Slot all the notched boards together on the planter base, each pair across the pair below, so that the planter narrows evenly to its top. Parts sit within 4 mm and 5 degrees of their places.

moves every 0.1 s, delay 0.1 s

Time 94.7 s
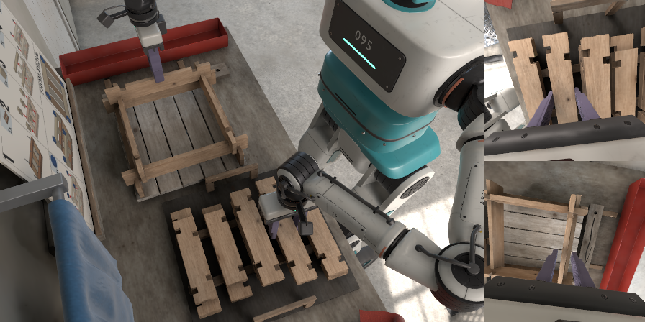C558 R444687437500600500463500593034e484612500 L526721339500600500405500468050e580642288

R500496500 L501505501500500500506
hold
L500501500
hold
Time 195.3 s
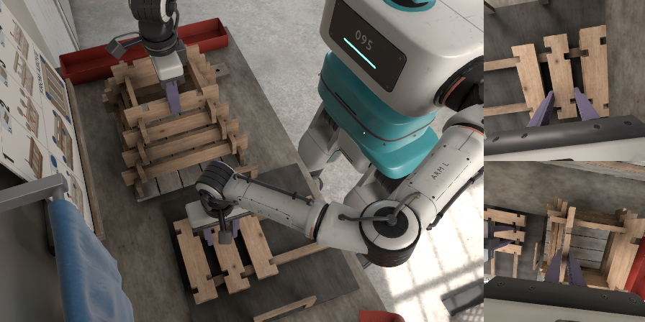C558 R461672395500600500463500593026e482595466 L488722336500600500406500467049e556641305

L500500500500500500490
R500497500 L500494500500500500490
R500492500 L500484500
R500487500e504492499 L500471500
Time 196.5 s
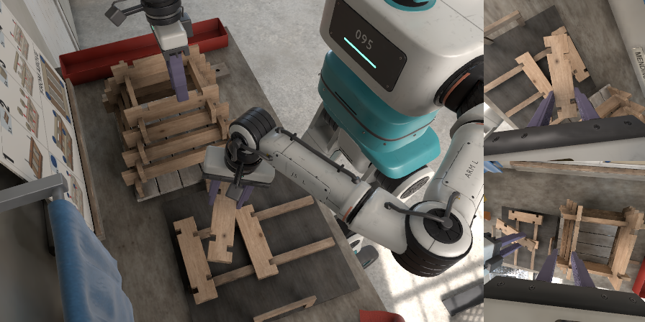C558 R468657391506599484465517592034e485590472 L491691345478597503403478511049e564627297

R522493487484501494500 L506473522504525512500
R522493487485501494500 L507473522505526512500
R522493487485500494500 L507473522506526511500
R522493488485500494500 L508473523507526511500
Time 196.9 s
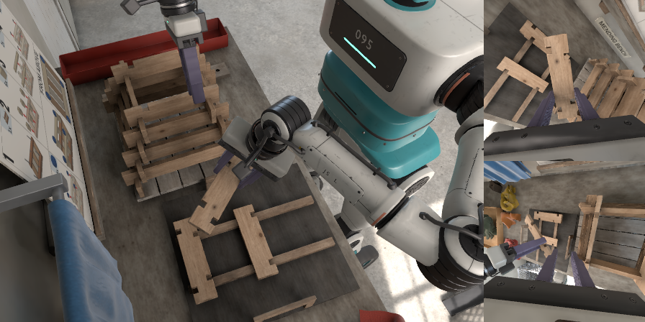C558 R479653385515590459469543584034e485596486 L494677356464590523423457547049e574627291

R521492488485501494500 L508473524509526510500e514505493
R519493489487501494500 L509473523510526509500e511506495
R517493490488501495500 L510472523510525508500
R514495492490500496500 L510474522510524507500
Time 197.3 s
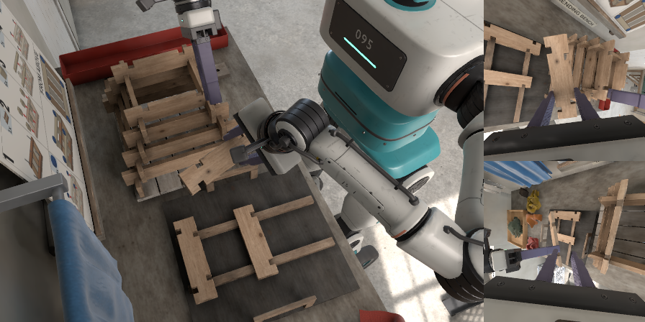C558 R487651380520580444474560576034e485600492 L498667365464582545449442564049e578629288

R511495494491500497500 L509476520510522506500
R508497495493500498500 L508481516508518504500
R506498496496500498500 L506487511506512503500
R504499498498500499500 L503492506503507502500
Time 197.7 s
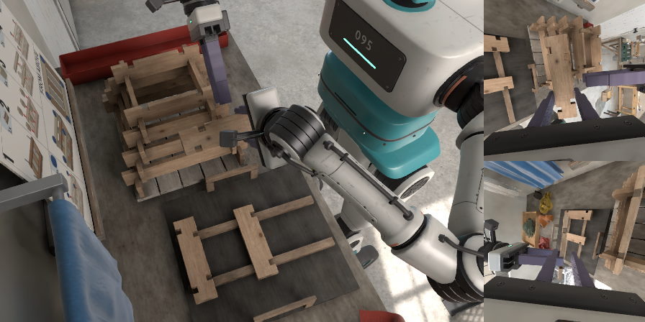C558 R491649378523572434476570568034e485604496 L501657373475572565473431567049e577633289

hold
hold
hold
hold
R503508491
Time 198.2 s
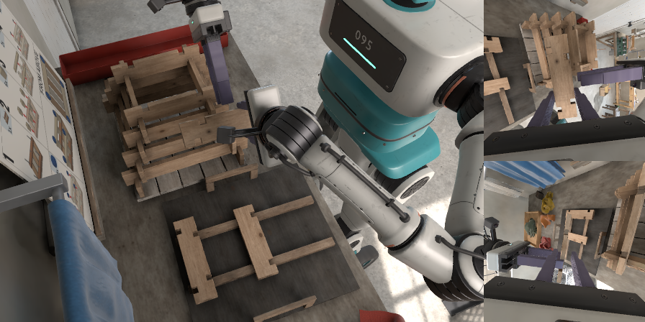C558 R492649377523571434477570567034e485605497 L502656373477571567477429567049e577634289

R506517483499500500500
R506519481e494496484 L500500499501500500500
R505515485500501500466e496495486
R503509491
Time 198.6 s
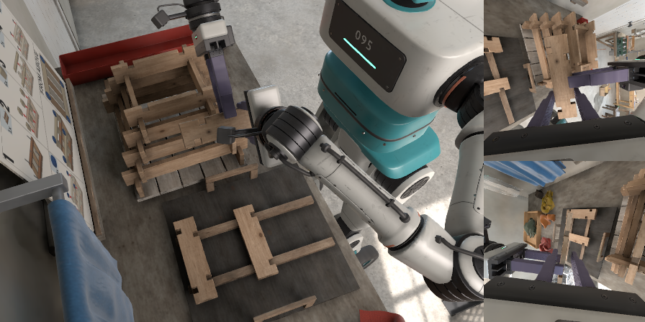C558 R494655371523571433477571567034e483604490 L502656373477570567477429566049e577634289

hold
hold
hold
hold
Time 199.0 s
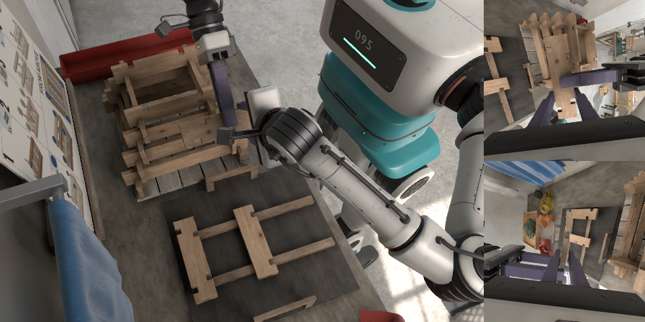C558 R494656369523570433477571567012e483604489 L502656373477570567477429566049e577634289

L500500500500500500523
hold
hold
hold
hold
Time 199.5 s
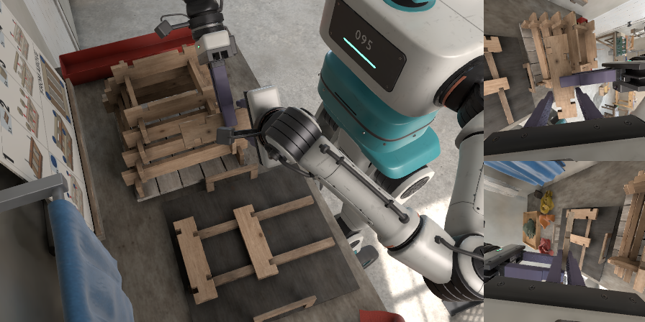C558 R494657369523571433477571567011e483604489 L502656374477570567477429566072e577634289

hold
L501499499
L502495495
R499499501500499500500 L503491489499499500490
R495499504502495501500 L501492482497495499500
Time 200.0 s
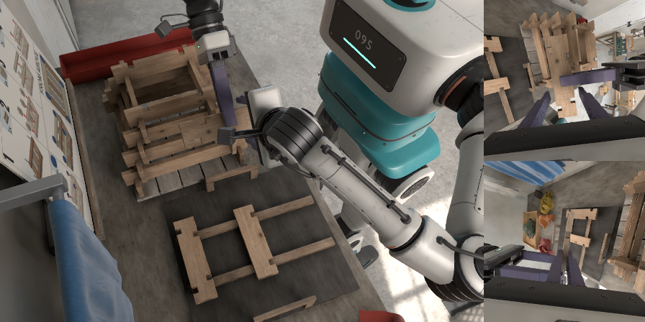C558 R494657369523571433477571567011e483604489 L502655373477570567477429566072e577634289

R490500508505491502500 L496497477495490498500e510488495
R485500512509485504500e497500496 L488513476493484496500e508488497
R481499516511480506500 L481528476491478494500
R477498519512477508500 L479534477490475493500
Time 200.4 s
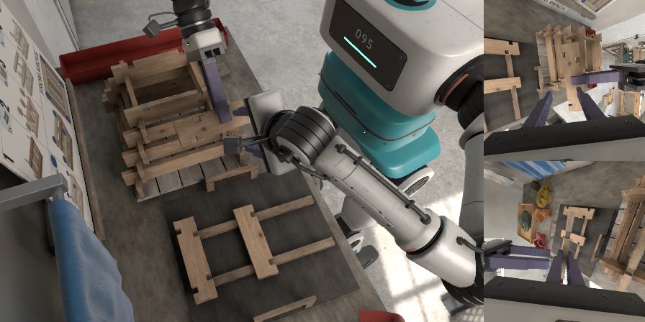C558 R490656373529576442466565568011e481604487 L500655364470575558465434567062e581630287

R474498521512476509500 L479533477490475492500
R472499522511476511500 L480534478490475491500
R471498521511476512500 L480534477491474491500
R470498521510476513500 L481534477492474490500
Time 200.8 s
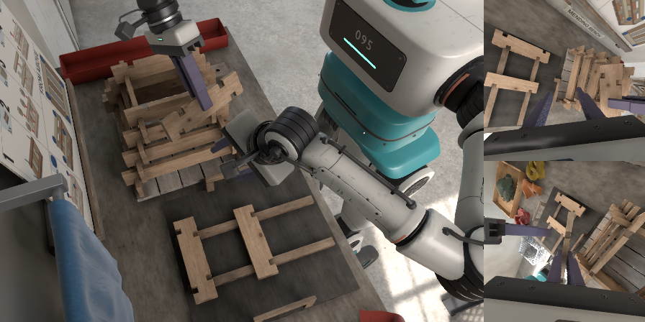C558 R479656382534588467435547560011e479603475 L491670354463587533434450556062e577627289

R470498521508475513500 L482534478493475489500
R468499521506475513500 L482533479495475488500e475498516
R467500521505475512500 L483533479496475488500
R467500520503474511500 L483532479496475488500
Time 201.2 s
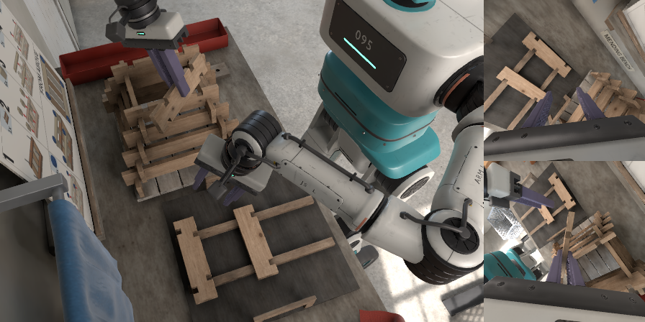C558 R466655391525596489410527535011e480600466 L483685344470595511410468530062e566627295

R467500520502473511500e501497499 L484533480497475488500
R466501520501472510500e502497503 L484533481499475488500
R467501519500473509500 L485533482501475488500
R470501516499476508500 L486530484501478490500
